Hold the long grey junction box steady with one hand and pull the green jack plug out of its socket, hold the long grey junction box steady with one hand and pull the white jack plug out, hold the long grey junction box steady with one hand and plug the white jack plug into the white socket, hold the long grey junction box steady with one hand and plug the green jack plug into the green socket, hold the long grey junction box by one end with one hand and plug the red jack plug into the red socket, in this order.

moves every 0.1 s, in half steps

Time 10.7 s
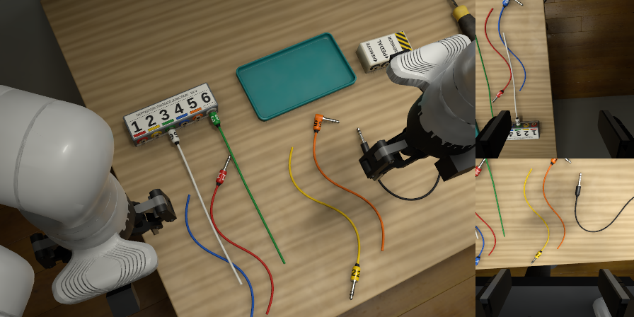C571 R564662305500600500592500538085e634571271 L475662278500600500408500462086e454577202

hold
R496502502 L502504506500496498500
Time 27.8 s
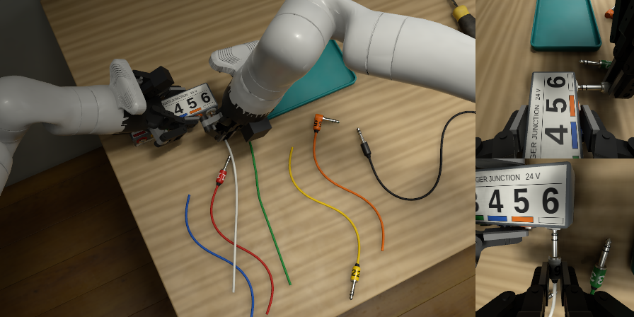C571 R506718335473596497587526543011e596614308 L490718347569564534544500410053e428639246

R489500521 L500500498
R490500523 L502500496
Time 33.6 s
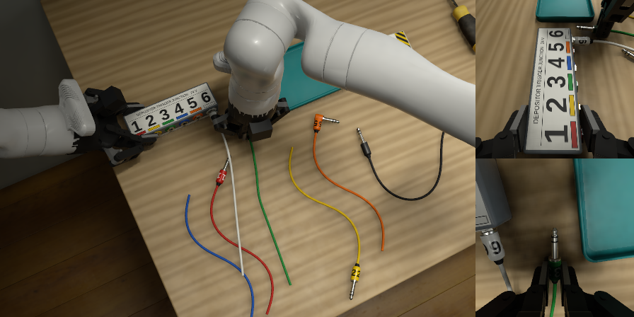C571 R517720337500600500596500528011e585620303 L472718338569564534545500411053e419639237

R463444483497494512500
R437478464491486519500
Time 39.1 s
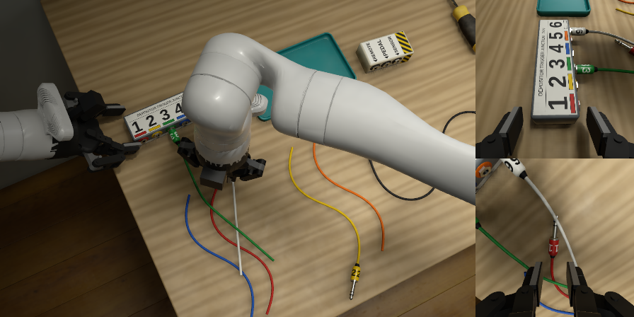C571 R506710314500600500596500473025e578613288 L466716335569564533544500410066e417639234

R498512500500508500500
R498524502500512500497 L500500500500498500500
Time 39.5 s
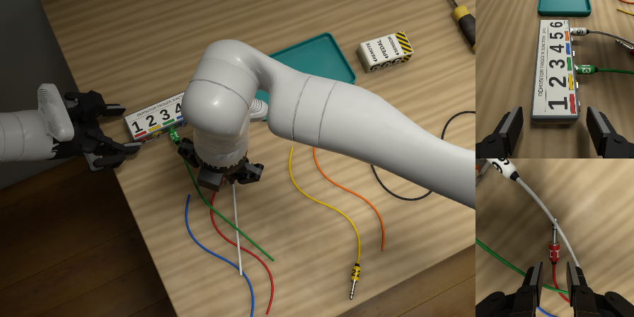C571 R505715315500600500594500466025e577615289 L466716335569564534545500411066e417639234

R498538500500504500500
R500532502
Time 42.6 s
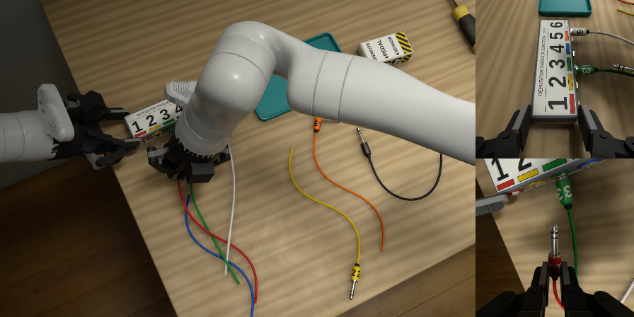C571 R488712315472596491594529519011e583617299 L466716335569564534545500411050e417639233

R470502508497470518500
R471504510497470516500
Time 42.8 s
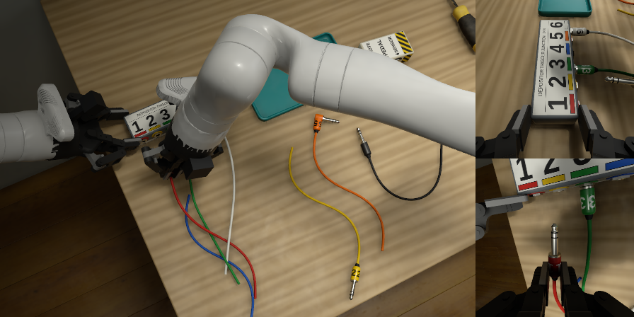C571 R484712316467593486589536530011e584621303 L466716335569564534545500411050e417639233

R473514510499474514500
R481528509499484510500
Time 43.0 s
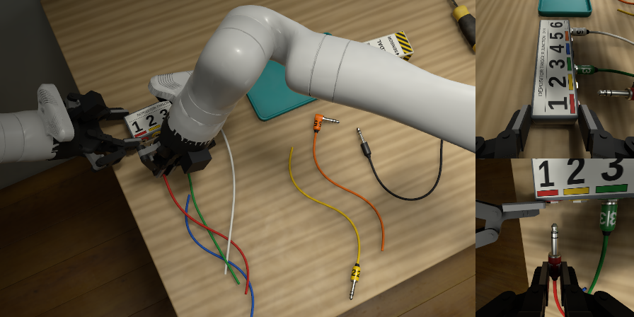C571 R481713317464592482583540539011e583626305 L466716335569564534545500411050e417639233

R487532511
R495522508500498502500
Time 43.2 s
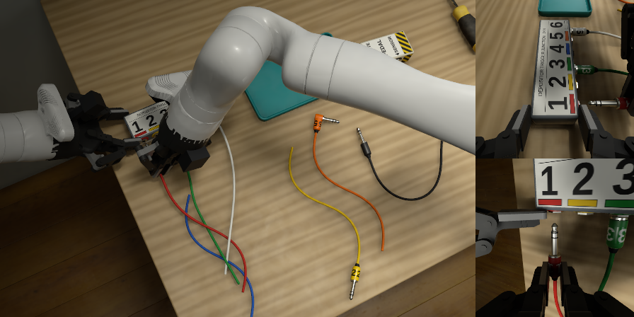C571 R480717318462591481581542541011e583630307 L466716335569564534545500411050e417639233

hold
R500498500
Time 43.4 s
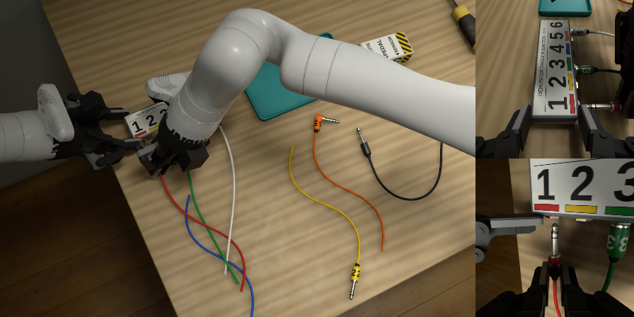C571 R480718318462590481581543541011e582631307 L466716335569564534545500411050e417639233

hold
hold
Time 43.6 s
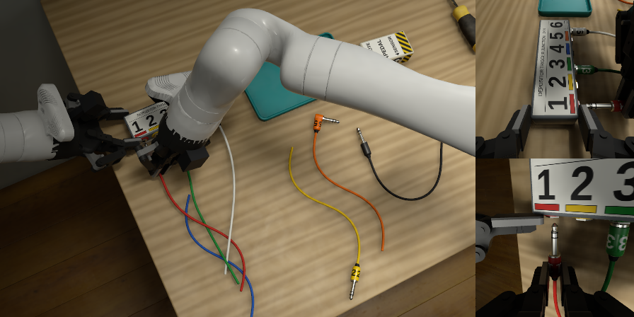C571 R480718318462591481581542541011e582630307 L466716335569564534545500411050e417639233

hold
R496500504500502500500
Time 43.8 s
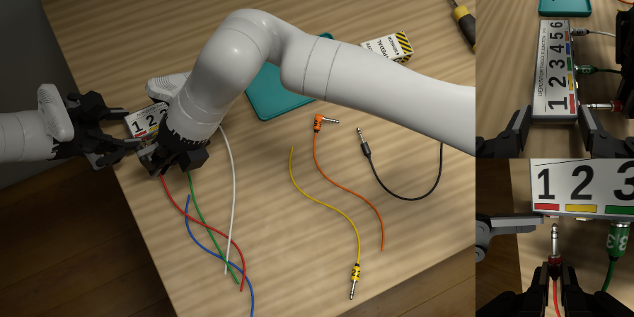C571 R480718318462591481581542541011e582630307 L466716335569564534545500411050e417639233

R493500509
R491500513
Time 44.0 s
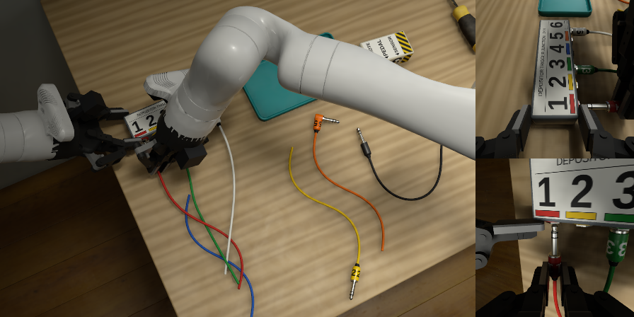C571 R479718320462591481581542540011e582631307 L466716335568564534545500411050e417639233

R489500517
R487498521 L502500498
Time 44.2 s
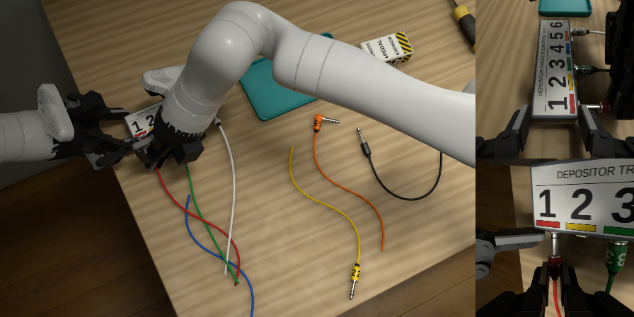C571 R478718322462591481581542540011e580634307 L466716335568564534545500411050e417639233

R488500523502502500500 L502500496
R486500529504502504500 L505500490500504500500
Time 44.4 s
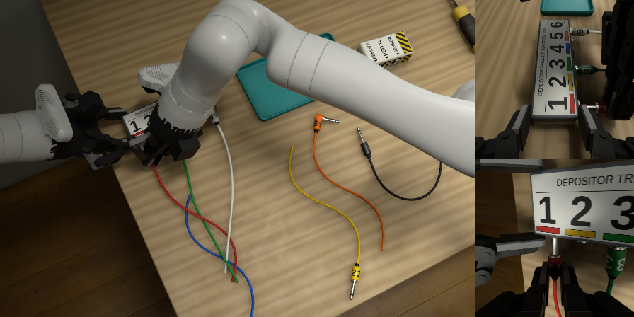C571 R476718323463591481581542541011e578637306 L465716335568564535546500411050e417638233

R486502537506502504500 L513500483
R487500539 L515502481498506498500
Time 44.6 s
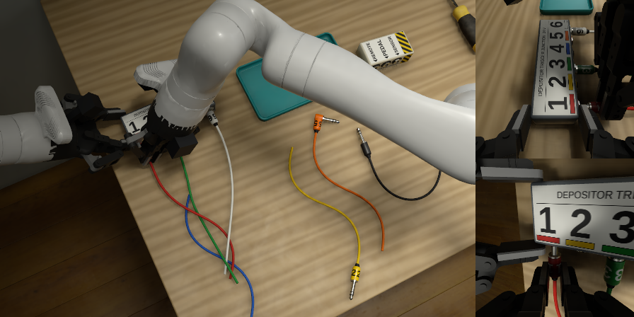C571 R475718324462591481580542542011e576639305 L464716335567565536546502411050e416638232

R489500541508504503500 L523502478496508498500
R495498538 L527502480496508496500
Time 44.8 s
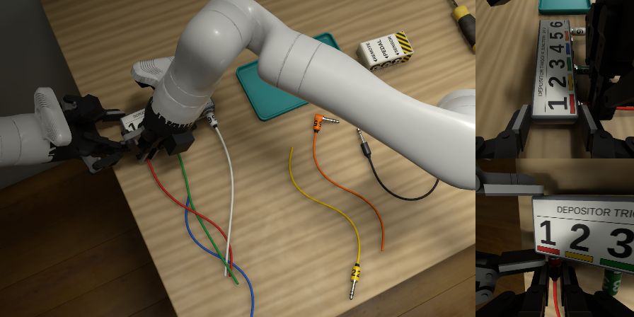C571 R474718325462591482580542542011e575641305 L465716334567565536545503411050e416638232

R500498530 L525502482496508496500
hold
